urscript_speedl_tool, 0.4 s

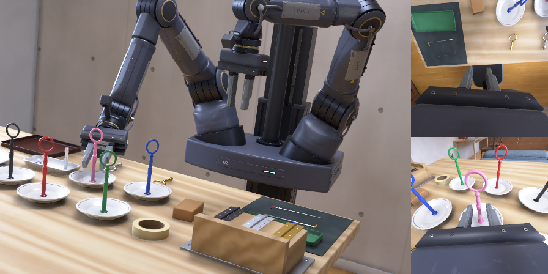R -220 370 1291, -6 38 -92, -100 -1 6, 30. L 100 193 1322, 0 100 0, -81 0 59, 28. Camera 1223, 3 21 98, 99 -12 0

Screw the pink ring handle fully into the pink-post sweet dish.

speedl(in_tool([-0.003, 0.000, -0.034, 0.00, 0.00, 0.00]), a=5) # right
rq_move(180) # right
speedl(in_tool([0.000, 0.000, 0.000, 0.00, 0.00, 0.00]), a=5) # left
rq_move(190) # left
